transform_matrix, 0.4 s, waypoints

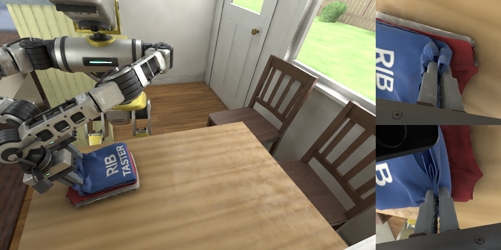R 345 -84 861, -6 39 -92, 23 -89 -39, 5. L 451 -60 861, -12 37 -92, 19 -90 -39, 5. Base. Camera 833 164 1395, -75 19 -64, 17 98 9
right matrix: 0.973 0.225 -0.059 0.345 0.230 -0.893 0.386 -0.084 0.034 -0.389 -0.921 0.861; gripper: 0.005
left matrix: 0.973 0.195 -0.124 0.451 0.227 -0.899 0.374 -0.060 -0.038 -0.392 -0.919 0.861; gripper: 0.005
base: 0.000 0.000 0.000

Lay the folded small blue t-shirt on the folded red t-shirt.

right matrix: 0.973 0.226 -0.052 0.345 0.230 -0.904 0.359 -0.086 0.034 -0.361 -0.932 0.860; gripper: 0.020
left matrix: 0.974 0.196 -0.116 0.452 0.225 -0.910 0.348 -0.061 -0.037 -0.365 -0.930 0.860; gripper: 0.017
